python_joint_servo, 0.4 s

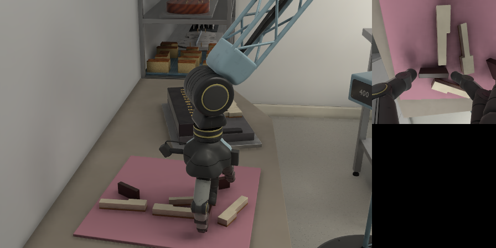R joints -25 46 -22 99 21 41 121, 737 102 46, -2 -3 -100, -62 -78 4, 72, tips 0 -49 176, 30 124 157, 0 47 178, -30 123 158. Torso joints 490. Base. Camera 1117 880 610, -36 -85 -39, -92 39 0
arm.servo_j([-0.434, 0.800, -0.378, 1.721, 0.370, 0.719, 2.112])
arm.gripper.move(0.072)
arm.move_thumb(0.000, -0.049, 0.176)
arm.move_index(0.030, 0.124, 0.157)
arm.move_middle(0.000, 0.047, 0.178)
arm.move_ring(-0.030, 0.123, 0.158)
torso.move(0.490)
base.move(0.000, 0.000, 0.000)

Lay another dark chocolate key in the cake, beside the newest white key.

arm.servo_j([-0.434, 0.801, -0.378, 1.721, 0.371, 0.718, 2.111])
arm.gripper.move(0.060)
arm.move_thumb(0.000, -0.043, 0.176)
arm.move_index(0.030, 0.126, 0.155)
arm.move_middle(0.000, 0.041, 0.178)
arm.move_ring(-0.030, 0.125, 0.156)
base.move(0.000, 0.000, -0.001)
